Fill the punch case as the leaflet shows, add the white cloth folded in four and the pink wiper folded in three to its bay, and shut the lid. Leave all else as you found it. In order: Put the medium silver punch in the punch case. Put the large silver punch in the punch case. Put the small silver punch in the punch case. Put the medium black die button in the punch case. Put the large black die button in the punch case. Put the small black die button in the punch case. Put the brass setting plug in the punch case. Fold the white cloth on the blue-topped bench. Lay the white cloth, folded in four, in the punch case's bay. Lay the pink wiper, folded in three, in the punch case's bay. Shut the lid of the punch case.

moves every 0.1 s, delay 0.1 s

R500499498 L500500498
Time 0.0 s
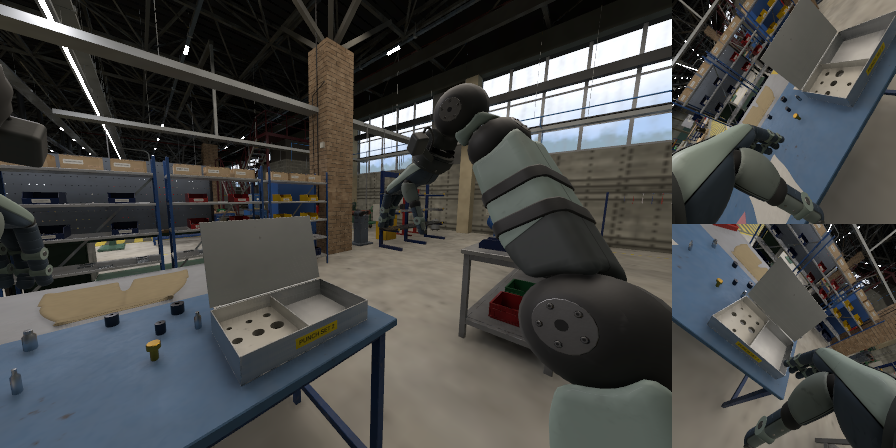C507 R528514356501600500451500587081t513490603i518589604m503590605r489590602e550527292 L422522298500600499548500413081t513510603i518411604m503410605r489410602e453525237 E471507

E507510
E524535
E547568
E569599
E582618
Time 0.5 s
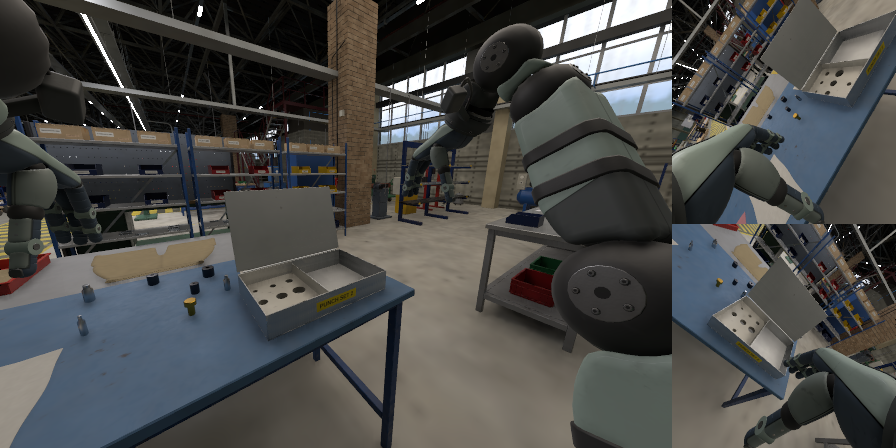C517 R543510351501600500461500592081t513490603i518589604m503590605r489590602e557523286 L431519306499600499538500408081t513510603i518411604m503410605r489410602e454521241 E478516

E582619
E570602
E548569
hold
hold
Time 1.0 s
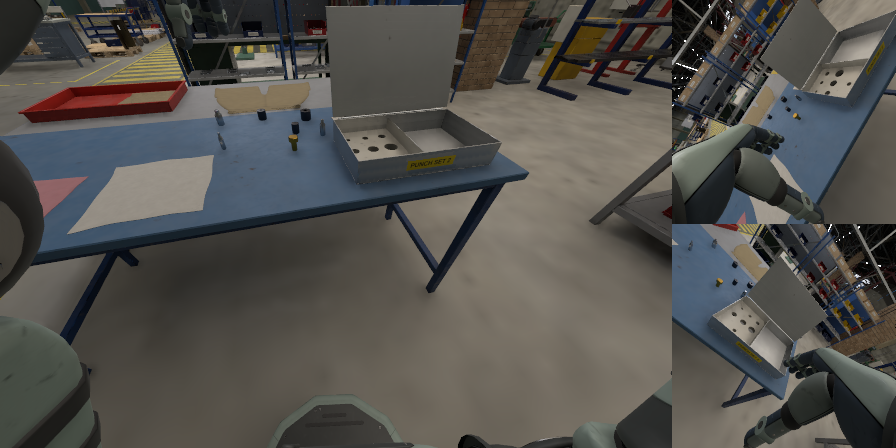C547 R584499330500600500497500600081t513490603i518589604m503590605r489590602e574512264 L464507328499600500502500400081t513510603i518411604m503411605r489410602e462509259 E499547

hold
hold
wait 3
R498498499 L498498499
R498495499e500495501 L498495499e500496502
R498491499e500490499 L499491499e500491501
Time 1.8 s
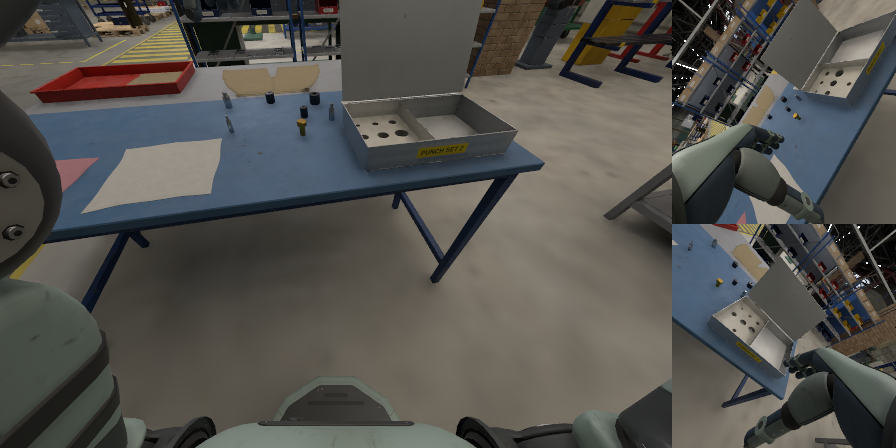C549 R587498328500600500499500600081t513490603i518589604m503590605r489590602e575511263 L466506329499600500500500400081t513510603i518411604m503410605r489410602e463509260 E500549

R499486498e500485499 L499486498e500486501
R499482498e500483501 L499482498e500483501
R499478499e500481504 L499478499e500480502
R499474499e498482509 L499475499e500479502
R499472499e497483513 L498474499e500480503
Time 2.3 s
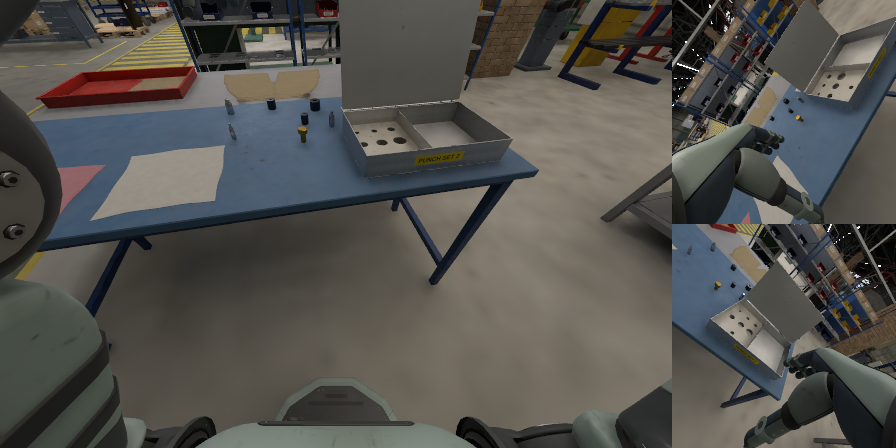C549 R586498328500600500499500600081t513490603i518589604m503590605r489590602e575511263 L466506329499600500500500400081t513510603i518411604m503410605r489410602e463509260 E500549

R498475499e497482509 L498475499e500480503
R498478499e499480503 L499478499e500480502
R499479498e500480501 L499479498e500480501
R499480498e501479499 L499480498e500480501
R499479498e501480500 L499479498e500480501
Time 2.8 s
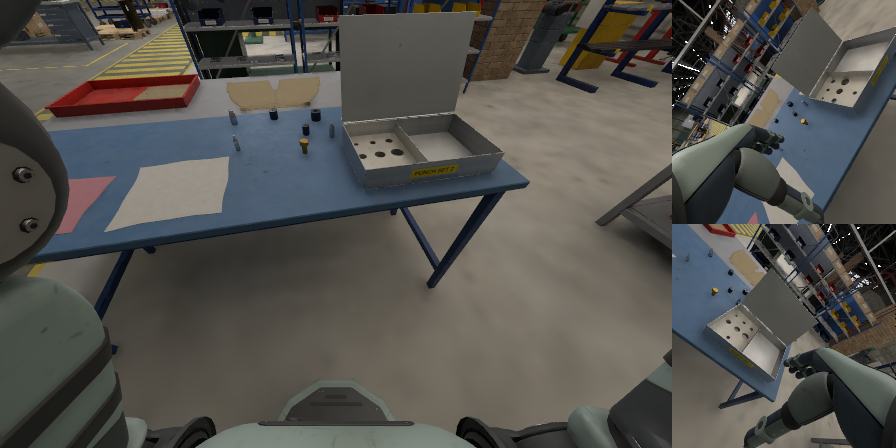C549 R586496328500600500499500600081t513490603i518589604m503590605r489590602e574512266 L466504329499600500500500400081t513510603i518411604m503411605r489410602e463509261 E500549

R498478499e500480503 L499478499e500480502
R498479499e500479501 L498479499e500479501
R498478499e500480501 L498479499e500479501
R499478498e500479500 L499479498e500479501
R499478498e500480502 L499478498e500480502
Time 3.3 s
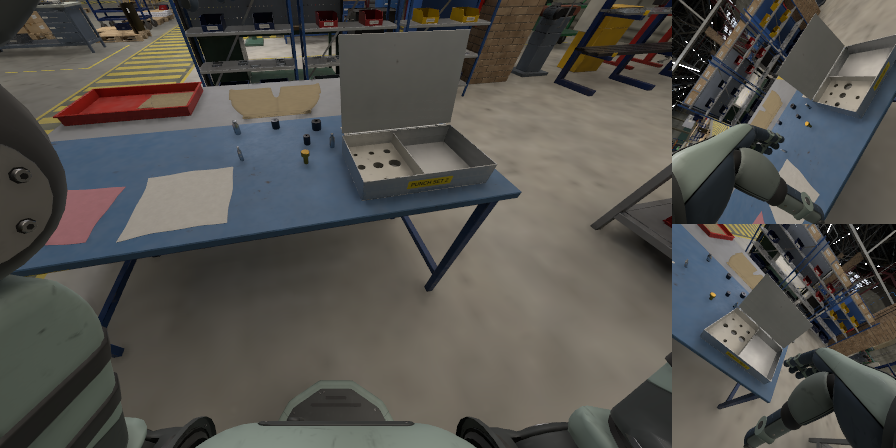C549 R586496328500600500499500600081t513490603i518589604m503590605r489590602e574512265 L466505329499600499500499400081t513510603i518411604m503411605r489410602e463509261 E500549

R499479498e500480501 L499479499e500480502
R498478499e499481503 L498479499e500480502
R498479499e500479500 L498480499e500480501
R498479499e500480501 L498479499e500480501
R499479498e501480500 L499480498e500480501
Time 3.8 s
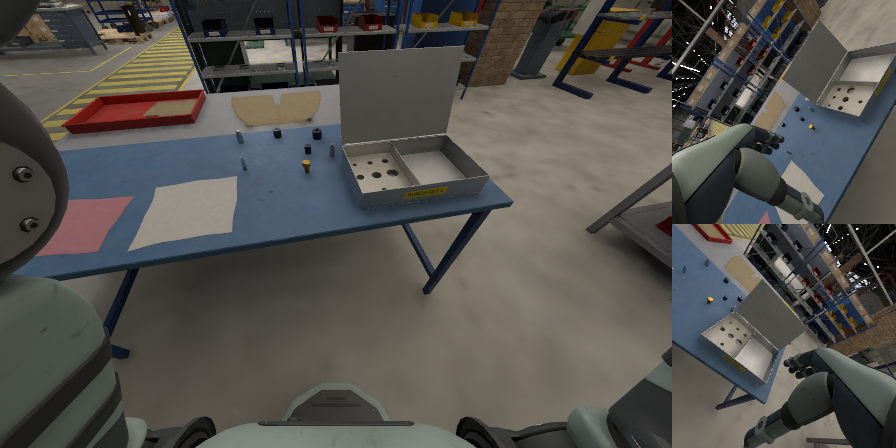C549 R586496328500600499499501600081t513490603i518589604m503590605r489590602e574512265 L466504329499600500500500400081t513510603i518411604m503410605r489410602e463509261 E500549

R499479498e501479500 L499479498e500480501
R499479498e501479499 L499479498e500479501
R498478498e500480502 L498478498e500480502
R498479498e500479501 L498479498e500480502
R498478499e499480503 L498479499e500480502
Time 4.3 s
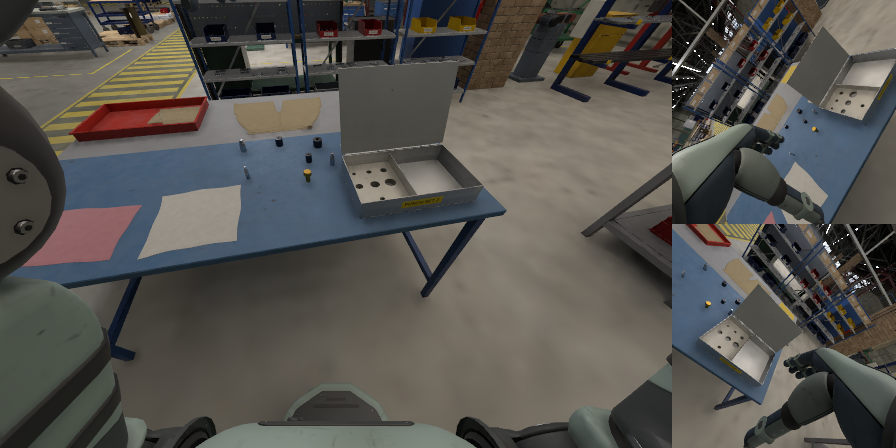C549 R586496328500600500499500600081t513490603i518589604m503590605r489590602e574512265 L466505329499600500500500400081t513510603i518411604m503411605r489410602e463509261 E500549

R499479498e500479501 L499480499e500479501
R498479498e500479501 L499479499e500480501
R498479498e500480501 L499479498e500480502
R498480498e501479498 L498480498e500480501
R498484499e503476491 L498484498e500479500
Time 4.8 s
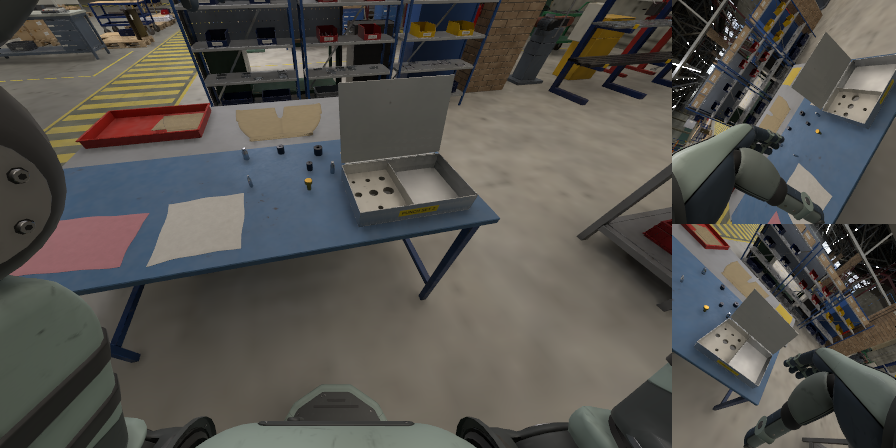C549 R586496328500600500499500600081t513490603i518589604m503590605r489590602e574512265 L466505329499600500500500400081t513510603i518411604m503411605r489410602e463509260 E500549

R499489498e503481491 L498489498e500484500
R499493498e501490497 L499493498e500492501
hold
R498499499
hold
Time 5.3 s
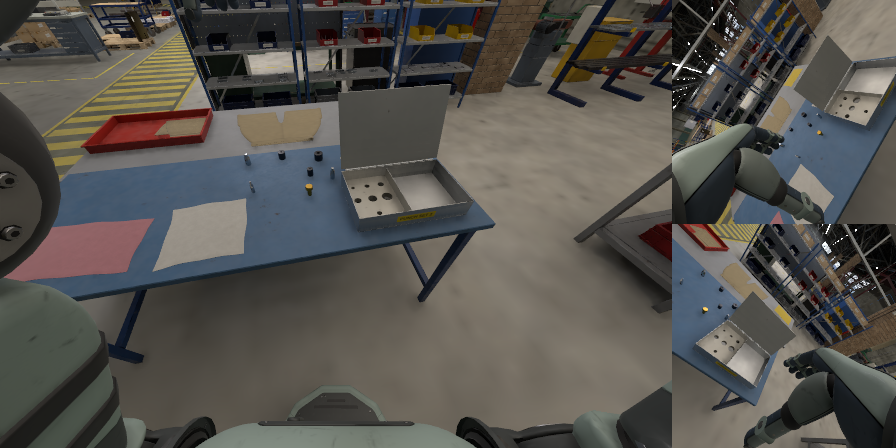C549 R587498328500600500499500600081t513490603i518589604m503590605r489590602e575511262 L466506329499600500500500400081t513510603i518411604m503410605r489410602e463509260 E500549

hold
hold
hold
Rr500497501
Ri501500500m501500500r500480499
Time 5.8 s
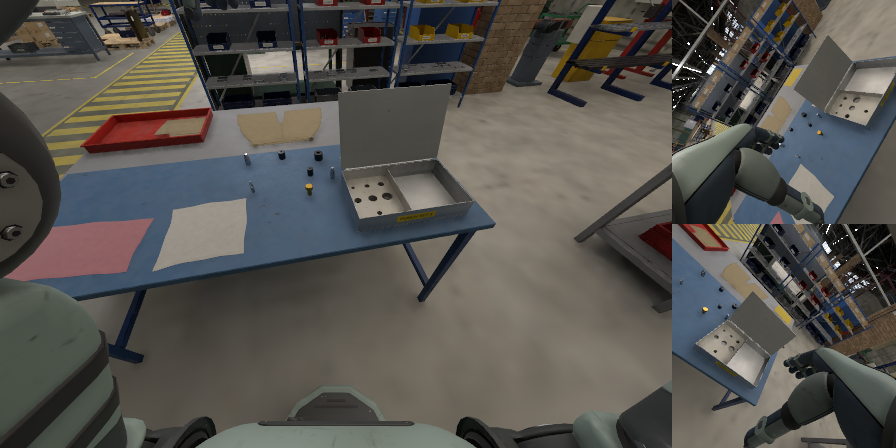C549 R586498328500600500499500600081t513490603i518589604m503590605r489590602e575511262 L466506329499600500500500400081t513510603i518411604m503410605r489410602e463509260 E500549

Ri502500500r501451484
Rm502500500r502449462
R498499498r502467457
hold
Rr501499490
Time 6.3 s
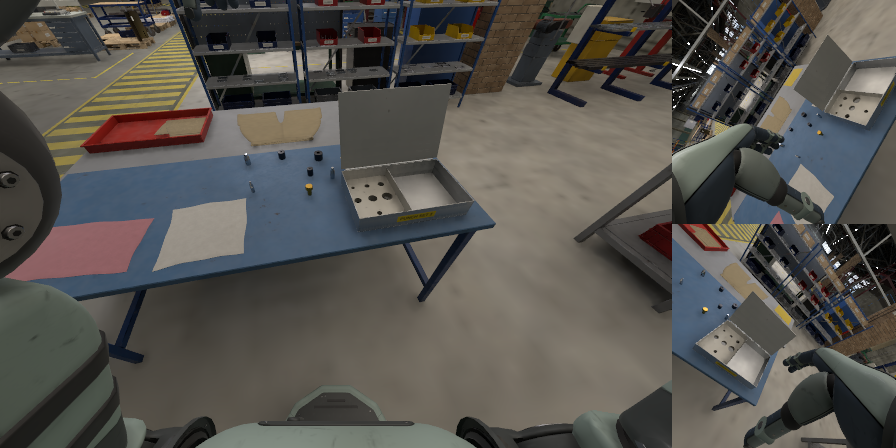C549 R586498328500600499499501600081t513490603i520589604m505590605r491534570e575511262 L466506329499600500500500400081t513510603i518411604m503410605r489410602e463509260 E500549

Rr500500495
hold
Lr500503501
Li501500500m501500500r500520500
Li502500500r501549484
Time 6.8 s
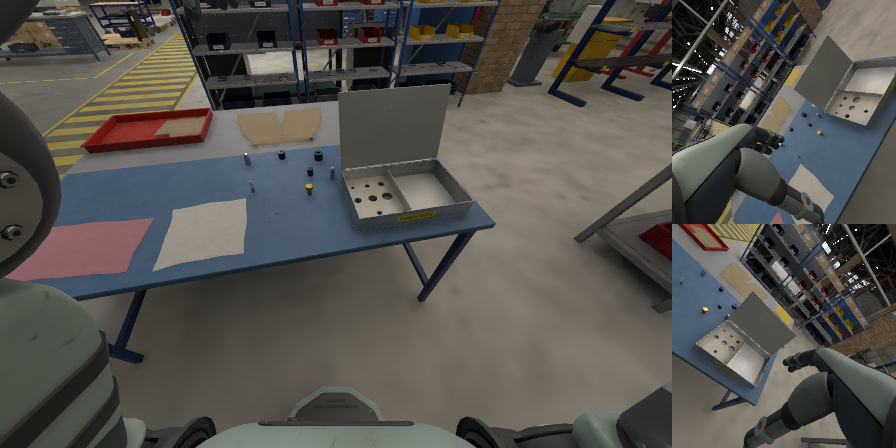C549 R586498328500600500499500600081t513489603i520589604m505590605r491534556e575511262 L466506329499600500500500400081t513510603i518411604m503410605r489410602e463509260 E500549

Lm502500500r502551462
Lr502534457
hold
hold
Lr500500495
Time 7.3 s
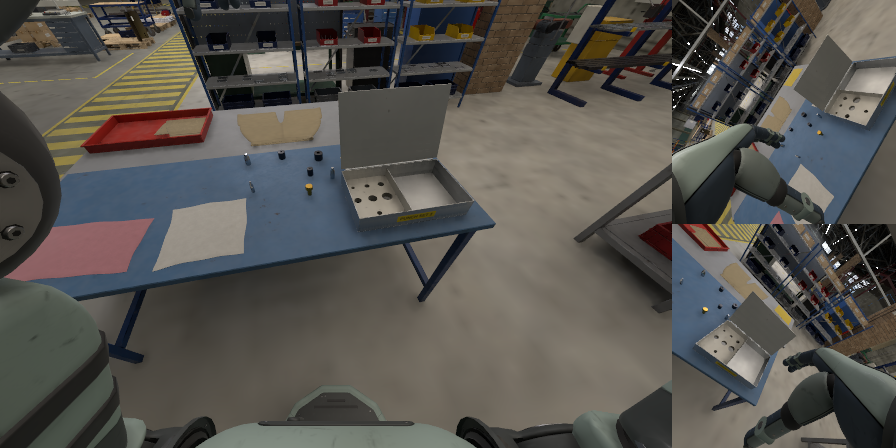C549 R586498328500600500499500600081t513489603i520589604m505590605r491534556e575511262 L466506329499600500500500400081t513510603i520411604m505411605r491467561e463509260 E500549

Lr500499496
B504501498
B510503494
B517505489
B523506486
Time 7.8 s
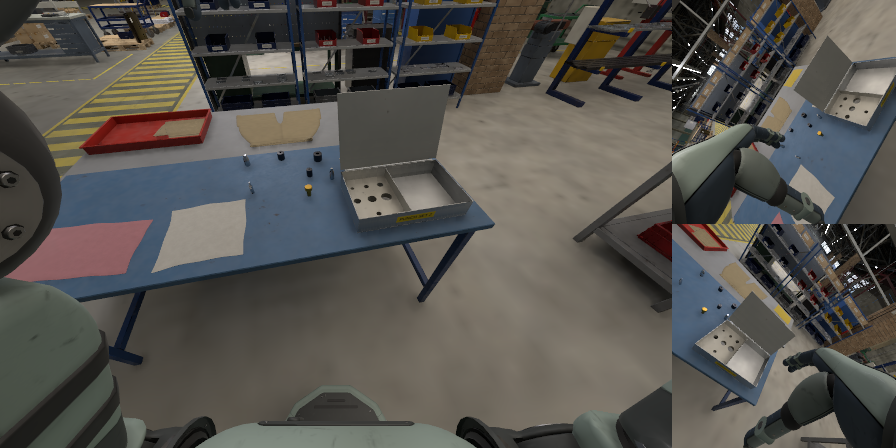C549 R586498328500600500499500600081t513489603i520589604m505590605r491534556e574511263 L466506329499600500500500400081t513511603i520411604m505411605r491466555e463509261 E500549

B530508483
B535509480
B540510476
B544511474
B548513471
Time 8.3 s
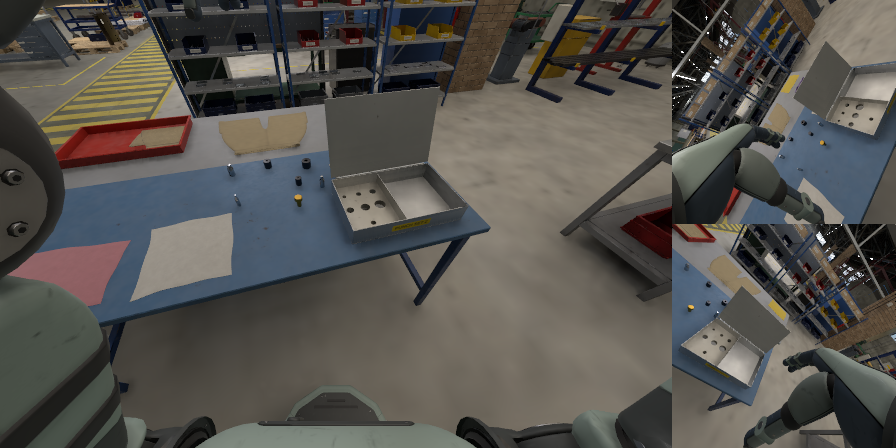C549 R586498329501600499499501600081t513489603i520589604m505590605r491534556e575511263 L466506330499600500500500400081t513511603i520411604m505411605r491466555e463509261 E500549

B551513470
B554514468
B556514467
B557514466
B558514466
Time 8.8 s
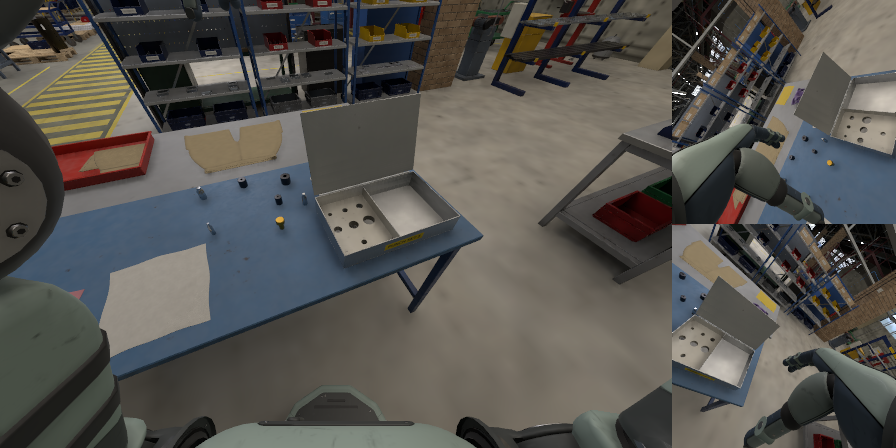C549 R586498328500600500499500600081t513489603i520589604m505590605r491534556e575511262 L466506329499600500500500400081t513511603i520411604m505411605r491466555e463509261 E500549

B557514466
B556514466
B554514467
B552513469
B549512472
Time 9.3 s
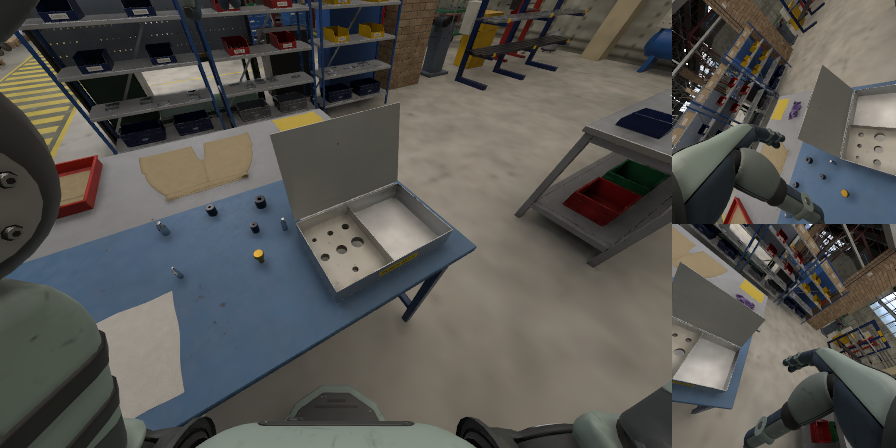C549 R586498328500600500499500600081t513489603i520589604m505590605r491534556e575511261 L466506329499600500500500400081t513511603i520411604m505411605r491466555e463509260 E500549

B544512474
B540511476
B535509479
B530508482
B523506486
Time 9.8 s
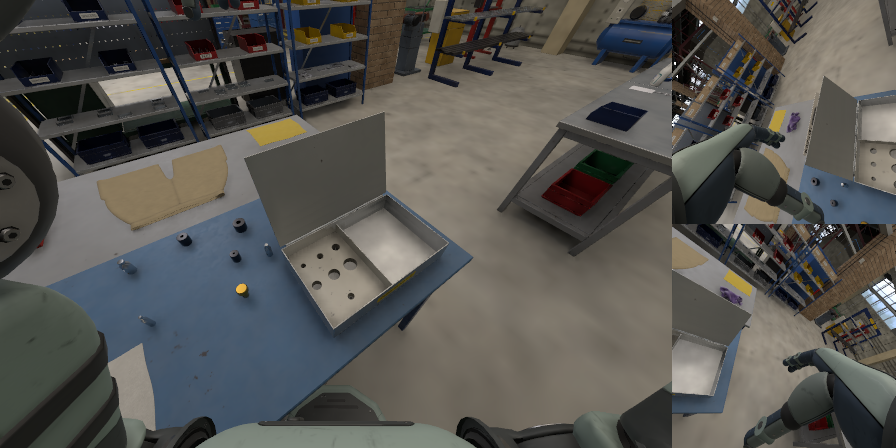C549 R587498328501600499499501600081t513489603i520589604m505590605r491534556e575511261 L466506329499600499500499400081t513511603i520411604m505411605r491466555e463508259 E500549

B517505490
B511503494
B505501497
hold
hold
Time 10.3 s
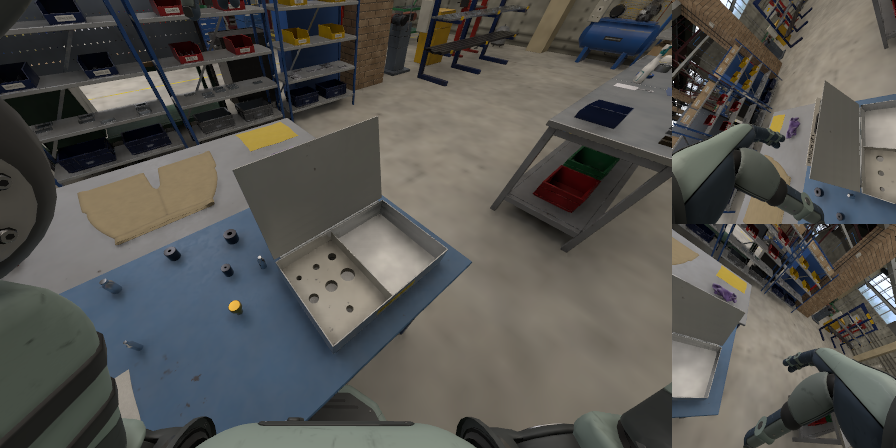C549 R587498327500600499499501600081t513489603i520589604m505590605r491534556e575511261 L466506328499600499500499400081t513511603i520411604m505411605r491466555e463508259 E500549

hold
hold
hold
hold
hold
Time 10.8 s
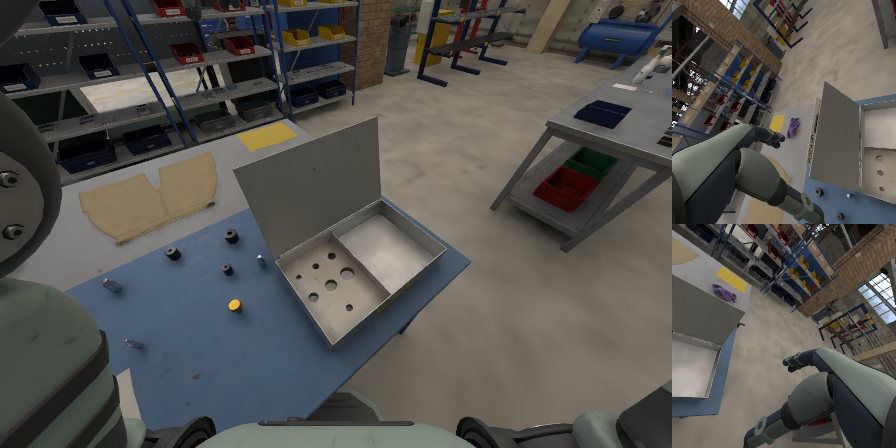C549 R586498328500600499499501600081t513489603i520589604m505590605r491534556e575511262 L466506329499600500500500400081t513511603i520411604m505411605r491466555e463509260 E500549

hold
hold
R498513497t500501500i500496501m500499500 L491511503500501500500t500499500i500504501m500501500
R498528498t500504501i500493501m500495500 L483522509500502499500t500495501i500508501m500505500e480496502
R497533496t500508501i500490501m500492500e503495480 L478528509499502499500t500492501i500510501m500508500e466493500
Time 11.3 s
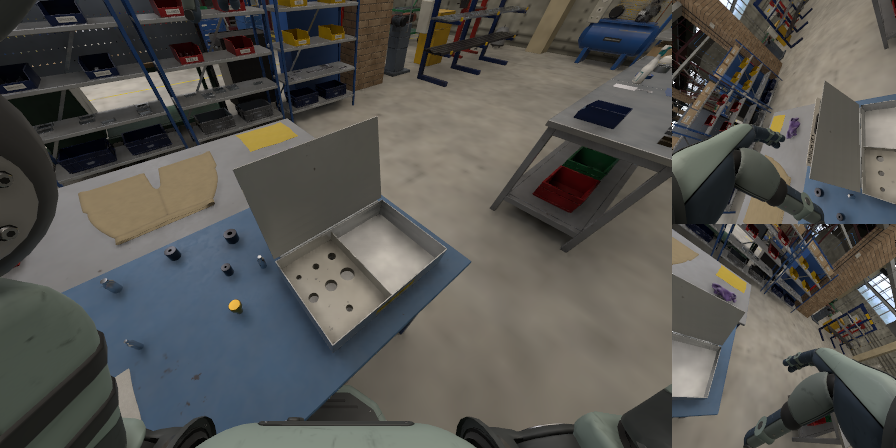C549 R586500328501600500499500600081t513490603i520588605m505589605r491534556e575510259 L465508330499600500499500400081t513510603i520412605m505411605r491466555e462508260 E500549

R496531496t500510501i500489500m500490500e501498494 L478527506499502500500t500490501i500510500m500510500e454492496
R496530497t500511500i500489500m500489500e493498501 L480526506499503500500t500490500i500510500m500511500e448495495
R497530497t500511500i500489500m500489500e478494502 L482524506500503500500t500489500i500511500m500511500e450499495
R497530495t500511500i500489500m500489500e463490501 L484524505501503500500t500489500i500510500m500511500e457503496
R498528494t500511500i500496500m500489500e457491501 L485523504501503500500t500494500i500504500m500507500e463505496
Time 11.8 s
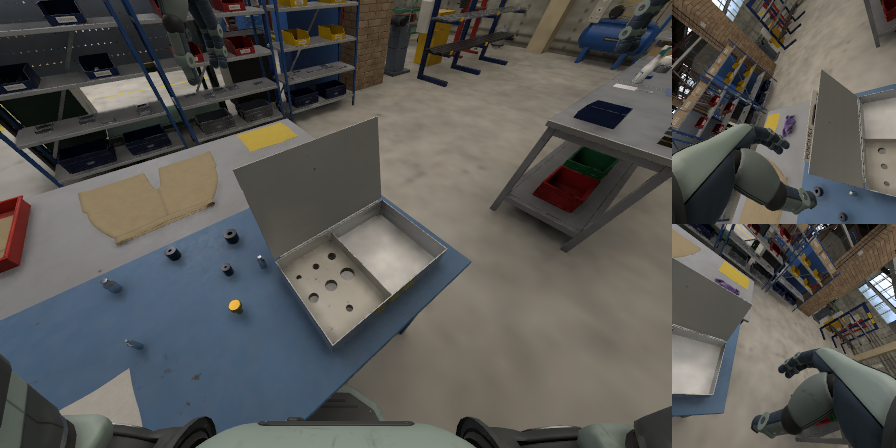C549 R586517327501600499499501600057t513504604i520571605m505575605r491534556e571507254 L456522334499600499494499400057t513497604i520428605m505425605r491466555e438506258 E500549

R499527495t500505500i500496500m500495500 L484524504500503500500t500495500i500503500m500505500e468507498
R500534496501500500500t500504500i500497500m500495500e459497504 L480531505500504500500t500496500m500504500
R500545496t500499500i500499500m500499500e459499501 L476541508500505500500t500491499i500505499m500504499
R499552495t500510499i500495499m500494499r500500499e463503505 L473546509500506500500t500501500i500501500m500501500
R498554494t499500500i500499500m500499500 L473547509500506500500t500499500i500501500m500501500e458526509
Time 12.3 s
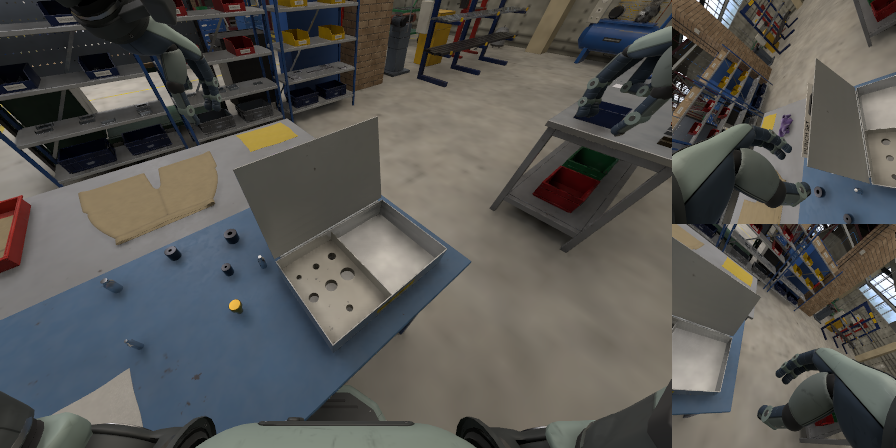C549 R585536325500600500499500600039t513513605i520564606m505565605r491534556e548504254 L446538338499600500487500401039t513487604i520435605m505434605r491466555e417511258 E500549

R499554494t500501500i500499500m500499500 L474547509500505500500t500501500i500498500
R500553495t500499500i500501500 L475547510500504500500
R500553495500501500500 L476547511500504500500
R500553494 L477546512500505500500
R500553494 L478546513500505500500
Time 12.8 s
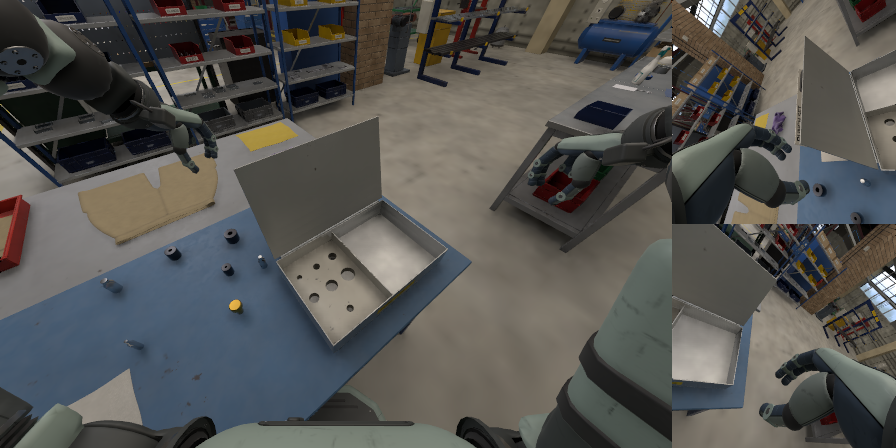C549 R585565323500600500499500600034t513516604i520562605m505563605r491534555e537508261 L433563344500600500477500403038t513486604i520435605m505435605r491466555e399524261 E500549

R499553494 L479547514500504500500
R499553495 L480547516500504500500
R500552495e508514527 L481546518501504500500
R501552495e512516529 L483546519501505501500
R500553495e516517529 L486546520500505501500
